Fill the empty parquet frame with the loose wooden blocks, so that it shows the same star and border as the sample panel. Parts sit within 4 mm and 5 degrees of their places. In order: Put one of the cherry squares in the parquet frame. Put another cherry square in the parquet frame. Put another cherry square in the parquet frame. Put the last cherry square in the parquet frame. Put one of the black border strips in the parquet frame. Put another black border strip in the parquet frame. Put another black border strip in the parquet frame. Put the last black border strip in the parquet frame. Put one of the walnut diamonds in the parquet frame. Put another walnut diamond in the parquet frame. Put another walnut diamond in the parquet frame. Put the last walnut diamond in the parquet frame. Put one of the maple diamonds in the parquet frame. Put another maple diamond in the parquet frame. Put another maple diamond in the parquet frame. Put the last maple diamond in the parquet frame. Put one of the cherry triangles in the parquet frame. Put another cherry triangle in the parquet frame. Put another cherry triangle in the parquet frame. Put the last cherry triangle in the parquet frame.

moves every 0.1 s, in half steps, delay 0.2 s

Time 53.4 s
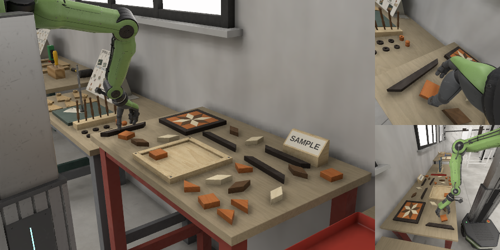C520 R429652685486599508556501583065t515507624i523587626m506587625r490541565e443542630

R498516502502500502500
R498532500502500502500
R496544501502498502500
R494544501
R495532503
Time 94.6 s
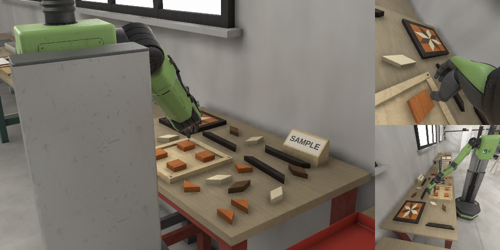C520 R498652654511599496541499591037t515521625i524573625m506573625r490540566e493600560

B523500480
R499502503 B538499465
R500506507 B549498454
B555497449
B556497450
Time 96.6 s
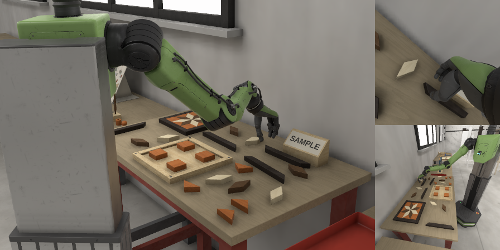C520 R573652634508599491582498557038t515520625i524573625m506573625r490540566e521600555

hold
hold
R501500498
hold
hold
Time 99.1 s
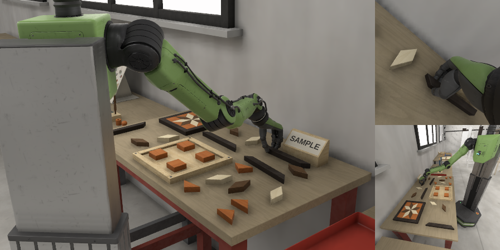C520 R574663633505600492582500557019t515531624i524565625m506565625r490540563e519601557

Rt501514496r500500497
hold
R490500501500498500500r500501497
R482500504500496500500
R476500503500494500500
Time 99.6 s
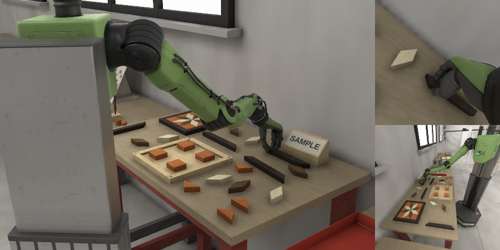C520 R573663633505600493582500557019t515531624i524565625m506564625r490540558e518601557

R475498504500494500500r500501499
R473498503500494500500
R475500504500494500500
R475500504r500501499
R473500503499496502500
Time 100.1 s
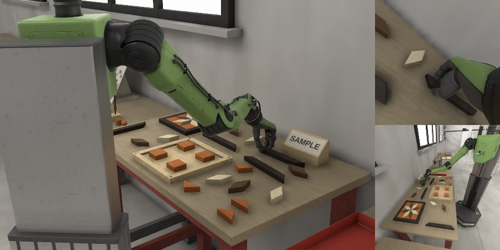C520 R566663634506600493579500562019t515531624i524565625m506564625r490542556e516604554

R475500504500494500500
R479498505500494500500t501511497i499495498m500495498
R487498502t500504499i500498499m500498499
R495500502t500499500i500501500m500501500
Rt500498500i500502500m500502500
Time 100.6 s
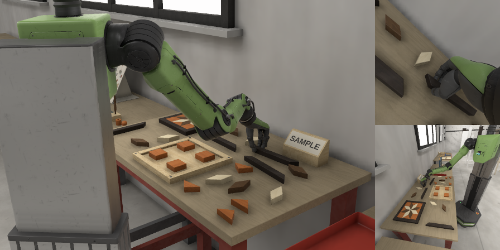C520 R561663635506600493576500565019t515530624i523565625m506565625r490543556e515606553

Rt500497500i500503500m500503500
Rt500496500i500504500m500504500
Rt500492500i500506500m500506500r500498505
Rr500499505
Rr500500507
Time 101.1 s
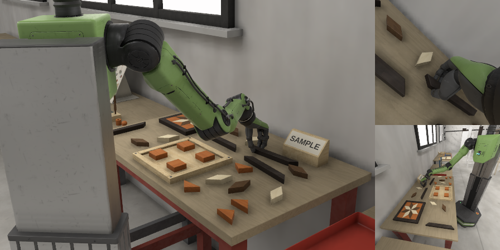C520 R561663635506600493576500565030t515525624i524570625m506570625r490542557e515606553

Rr500499506
hold
Rr500499503
hold
hold
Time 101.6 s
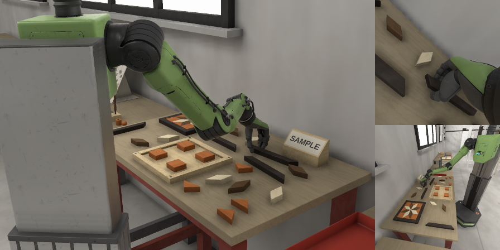C520 R561663635506600493576500565037t515520624i524573625m506573625r490540566e515606553

R500486500
R502470496499500497500
R514454487497500494500
R529446472491502491500
R543460455488502489500
R549484444488502489500
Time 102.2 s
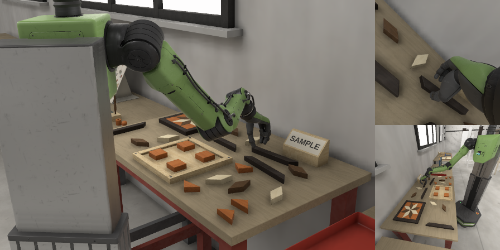C520 R564654632510599490577499564037t515520624i524573625m506573625r490540566e518605550

R538508450490502492500
R523516467494500494500
R510514482
hold
hold
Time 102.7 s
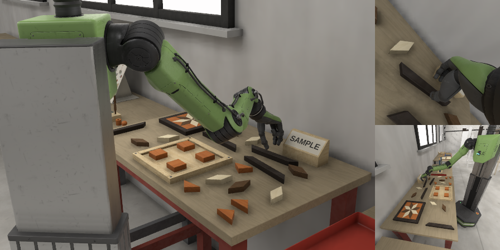C520 R573654621517597483577498564037t515520624i524573625m506573625r490540566e522605543

hold
R500510500499500502500
R499520502501500503500
R497528501501500503500
R498532499501500503500
R500530500501500503500
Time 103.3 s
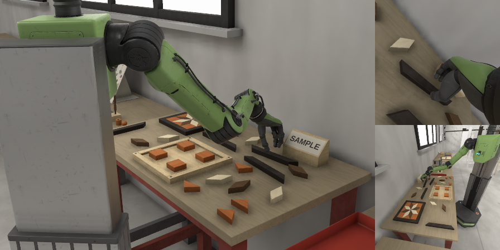C520 R573657622516597483577499564037t515520624i524573625m506573625r490540566e522605544

R500522500
R500510500
hold
R500500500500500500500
Rt500504500i500497500m500496500
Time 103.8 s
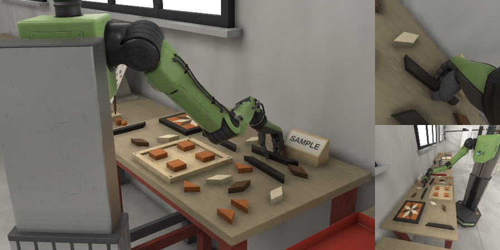C520 R573663621514598483577500564037t515520624i524573625m506573625r490540566e520606545

Rt500512500i500489500m500489500
Rm500489500
Rt500502500i500498500m500499500
Rt501503499i500501500m500500499r500500499
Rt501510497i499499499m500497498r500500497
Rt502516495i499493498m500492497
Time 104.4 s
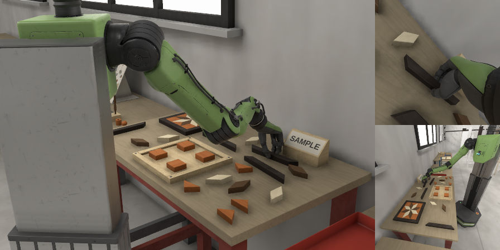C520 R573663621514598483577500564023t515528625i524565625m506565625r490540566e520606545

Rt501514496r500500497
Ri499493498m500492497r500500497
hold
Rr500500497
R499496502
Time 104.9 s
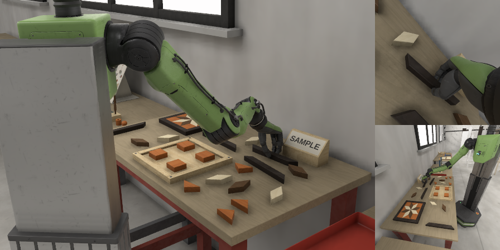C520 R573663621514598483577500564019t515531624i523565625m507565625r490541561e520606545

R499486502r500501497
R498472499499502497500
R499456490499508497500
R498444478499514497500r500501498
R494446460498522499500
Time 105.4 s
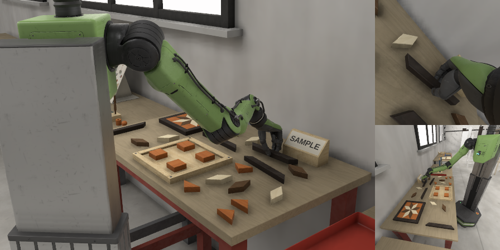C520 R573659621514597483578500563019t515531624i523565625m507565625r490541558e522605544

R491454445498530499500
R486468438498534499500
R484480437500534500500
R483492436501534498500
R483500436501532498500
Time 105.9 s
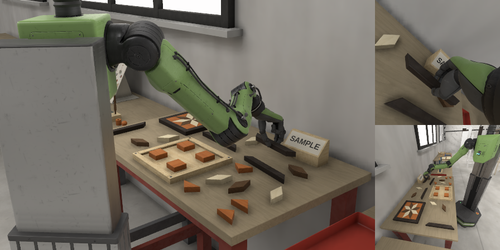C520 R570647608511597479591499542019t515531624i523565625m507564625r490542556e527604534

R482508438501532498500
R482510442501530498500
R484514455500522500500
R488514468498514499500
R493508485499508502500
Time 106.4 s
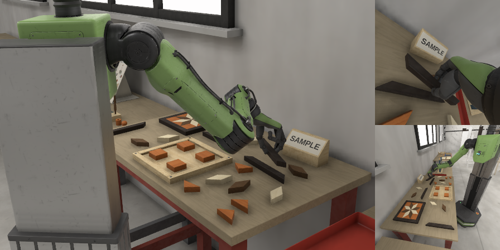C520 R566648592507597478599496515019t515531624i523565625m507564625r490542556e528605524

hold
R500500500
R500500500
R500500500500500500500 B500500501
B500500506
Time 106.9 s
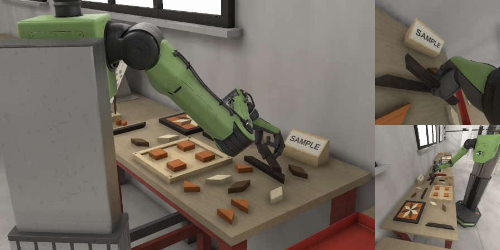C520 R564650589505597477600497509019t515531624i523565625m507564625r490542556e528605523

B500500517
Rt500512497i500494499r500501500 B500500530
R498498503 B500500542
B500500552
B500500560
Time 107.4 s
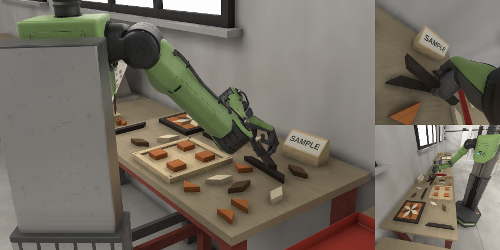C520 R557650600507597478598497517019t515530624i524565625m507564625r490543556e526605531

R497498500500498500500 B500500567
B500500573
B500500577
B500500578
B500500577
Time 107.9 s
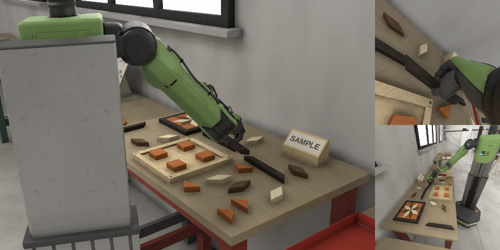C520 R528650630513597480590497542019t515530624i524565625m507564625r490543556e516605555

B500500575
B500500571
B500500565
R500500500 B500500557
B500500547
